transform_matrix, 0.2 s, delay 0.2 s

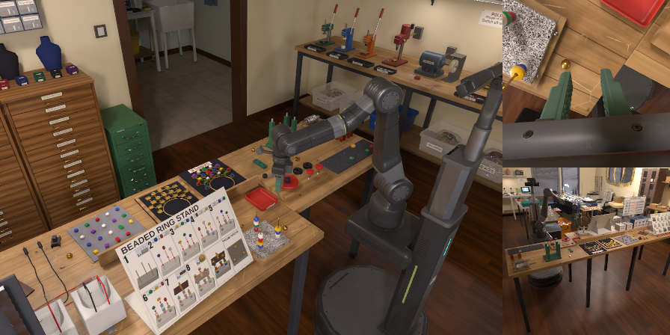R 334 390 175, 0 1 -100, 53 -85 -1, 30. Base. Camera -469 1263 1065, 61 -55 -56, -66 -75 1
matrix: 0.845 0.535 0.000 0.334 0.535 -0.845 0.009 0.390 0.005 -0.007 -1.000 0.175; gripper: 0.030
base: 0.000 0.000 0.000

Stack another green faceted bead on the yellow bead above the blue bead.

matrix: 0.761 0.649 0.003 0.347 0.649 -0.761 0.001 0.271 0.003 0.001 -1.000 0.170
